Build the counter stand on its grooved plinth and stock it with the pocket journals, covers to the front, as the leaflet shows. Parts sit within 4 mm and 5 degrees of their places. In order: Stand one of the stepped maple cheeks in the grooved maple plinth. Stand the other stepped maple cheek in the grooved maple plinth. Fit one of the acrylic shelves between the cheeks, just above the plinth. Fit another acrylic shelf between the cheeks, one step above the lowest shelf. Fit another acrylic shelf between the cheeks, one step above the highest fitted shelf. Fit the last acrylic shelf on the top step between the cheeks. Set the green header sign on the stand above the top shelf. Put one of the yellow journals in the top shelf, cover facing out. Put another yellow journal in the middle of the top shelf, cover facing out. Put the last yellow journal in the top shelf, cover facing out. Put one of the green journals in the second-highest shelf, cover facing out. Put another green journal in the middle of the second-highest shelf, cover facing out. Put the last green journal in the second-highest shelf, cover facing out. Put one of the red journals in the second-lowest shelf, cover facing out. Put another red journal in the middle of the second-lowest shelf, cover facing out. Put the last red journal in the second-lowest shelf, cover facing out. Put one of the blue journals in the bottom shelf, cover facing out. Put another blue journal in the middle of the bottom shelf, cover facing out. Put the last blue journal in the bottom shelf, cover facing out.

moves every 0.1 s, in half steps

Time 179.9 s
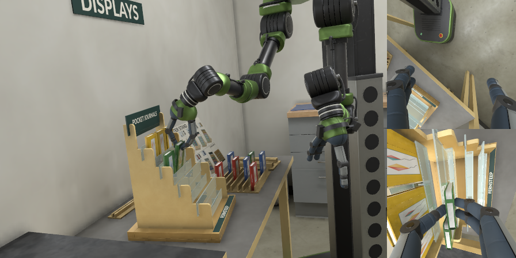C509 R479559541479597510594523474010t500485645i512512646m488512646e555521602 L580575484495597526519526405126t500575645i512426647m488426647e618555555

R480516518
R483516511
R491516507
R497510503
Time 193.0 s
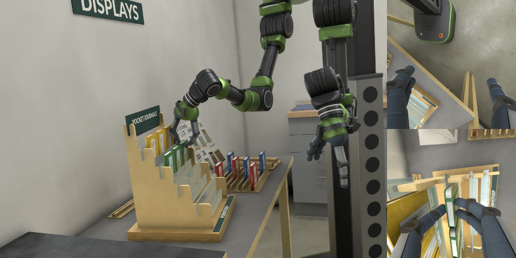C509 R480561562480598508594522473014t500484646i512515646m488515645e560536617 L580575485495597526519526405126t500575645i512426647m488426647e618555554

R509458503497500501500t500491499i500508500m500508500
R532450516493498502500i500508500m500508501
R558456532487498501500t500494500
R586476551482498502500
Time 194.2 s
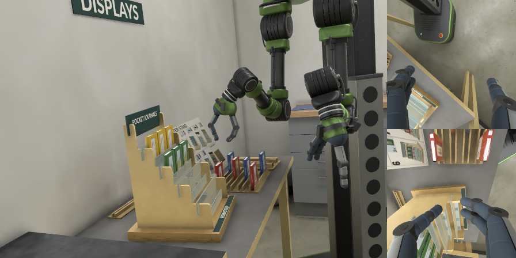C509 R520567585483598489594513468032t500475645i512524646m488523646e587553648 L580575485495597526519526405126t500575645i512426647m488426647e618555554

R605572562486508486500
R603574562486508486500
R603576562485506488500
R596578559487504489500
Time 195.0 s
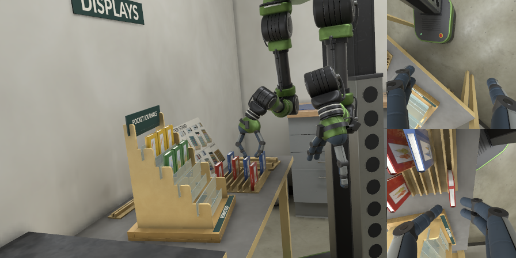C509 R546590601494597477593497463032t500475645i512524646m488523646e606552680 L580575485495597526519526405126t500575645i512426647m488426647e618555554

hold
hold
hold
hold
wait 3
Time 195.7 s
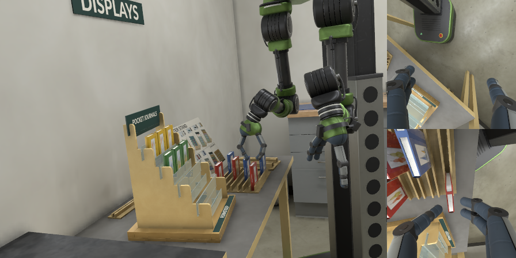C509 R547592601495597476593496463032t500475645i512524646m488523646e607552682 L580575485495597526519526405126t500575645i512426647m488426647e618555554

R501500498
hold
hold
hold
hold
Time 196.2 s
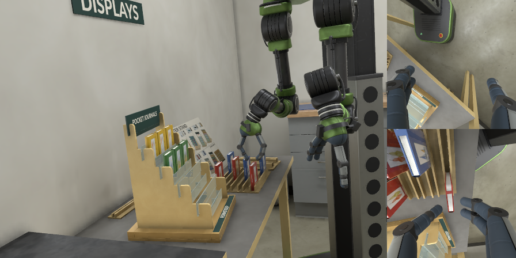C509 R547592601495597476593496463032t500475645i512524646m488523646e607552682 L580575485495597526519526405126t500575645i512426647m488426647e618555554

R501518503498502499500t500505500i500496500m500496500
R499536504
R499548504t500505500i500496500m500496500
R500546504t500505500i500496500m500496500
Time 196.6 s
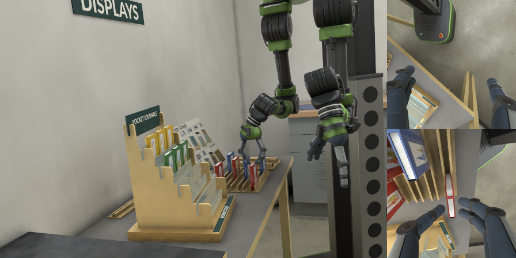C509 R547597601495597476592495462023t500480645i512520646m488519646e608552682 L580575485495597526519526405126t500575645i512426647m488426647e618555554

R501532503t500505500i500496500m500496500
Rt500505500i500496500m500496500
Rt500505500i500496500m500496500
Rt500505500i500496500m500496500
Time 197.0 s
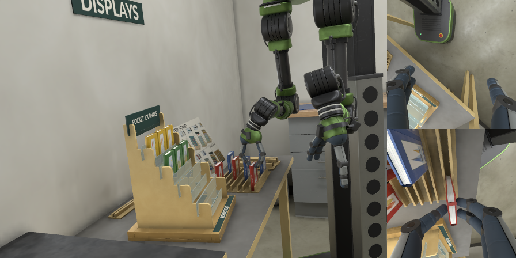C509 R547600601495597476592495462012t500486646i512515646m488515646e608552683 L580575485495597526519526405126t500575645i512426647m488426647e618555554

Rt500500501i500496500m500496500
Rt500501500i500499500m500499500
Rt500505498i500498499m500497499
Rt500510496i500495498m500495498
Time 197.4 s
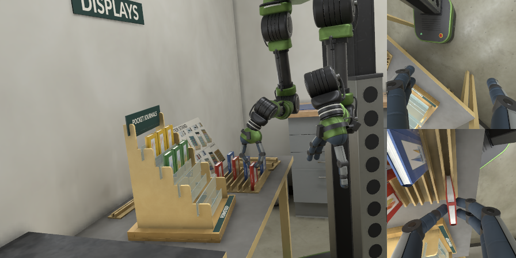C509 R547600601495597476592495462011t500486646i512514647m488514647e608552683 L580575485495597526519526405126t500575645i512426647m488426647e618555554

Rt500512495i500493497m500492497
R502496501
R502480501i500492497m500491496
R500458500m500491497
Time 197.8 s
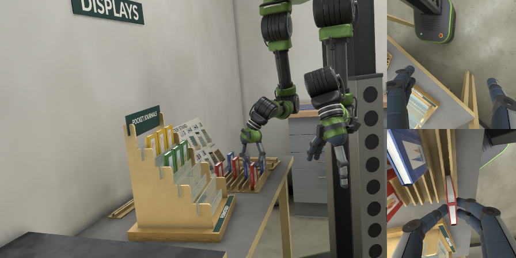C509 R547600601495597476592495462009t500488645i512514646m488514647e608552683 L580575485495597526519526405126t500575645i512426647m488426647e618555554

R499438497
R495428492502500501500
R483428466506500502500
R466432436507500505500
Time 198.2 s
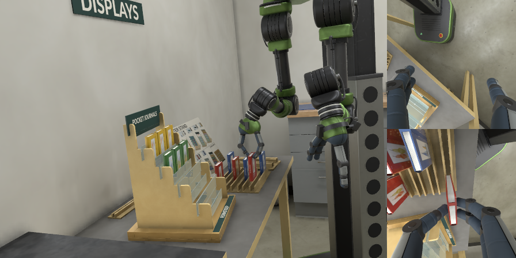C509 R545588598494597477592497462009t500488645i512514646m488514647e606553680 L580575485495597525519526405126t500575645i512426647m488426647e618555554

R449440407509498505500
R440446390509498503500
R437452383509498503500
R434454379509498503500
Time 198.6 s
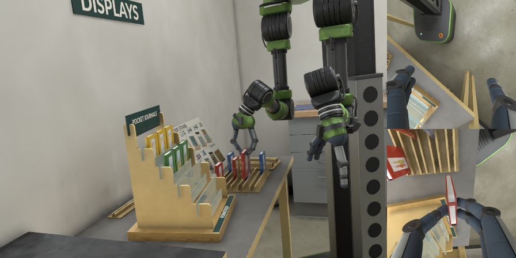C509 R536580581492598482593500463009t500488645i512514646m488514647e595555660 L580575485495597526519526405126t500575645i512426647m488426647e618555554

R434456379507498505500
R434456379507498505500
R432458379505498504500
R429460380505498504500
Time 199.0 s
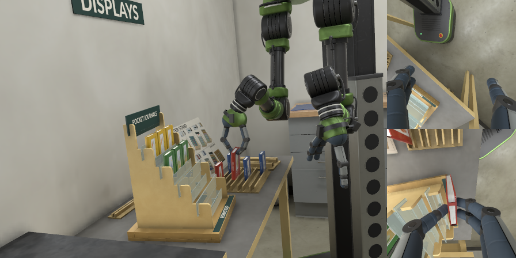C509 R525574562491599486593504464009t500488645i512514646m488514647e584551638 L580575485495597526519526405126t500575645i512426647m488426647e618555554

R427460381504500501500
R423460384504500501500
R423460386505502504500
R422460388506500507500
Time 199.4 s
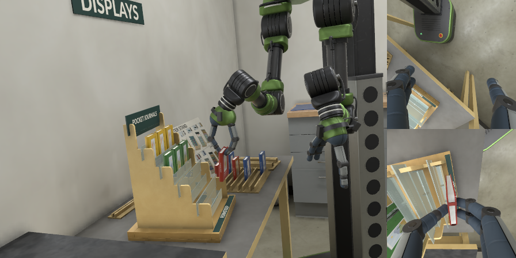C509 R513568543490599489593506464009t500488645i512514646m488514647e574541618 L580575484495597526519526405126t500575645i512426647m488426647e618555554

R420460387505498510500
R419460389503494514500
R417466395502490518500
R420472404501486522500
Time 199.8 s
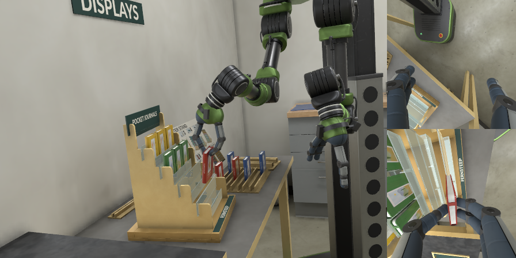C509 R501563527484598492593512466009t500488645i512514646m488514647e565526602 L580575484495597526519526405126t500575645i512426647m488426647e618555554

R433486428501484522500
R448498455499486521500
R469504480499490515500
hold
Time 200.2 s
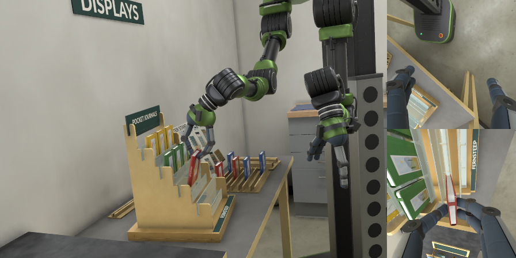C509 R491562517475596491594522473009t500488645i512514646m488514647e562517595 L580575484495597526519526405126t500575645i512426647m488426647e618555555

hold
hold
hold
R489516507500498500500
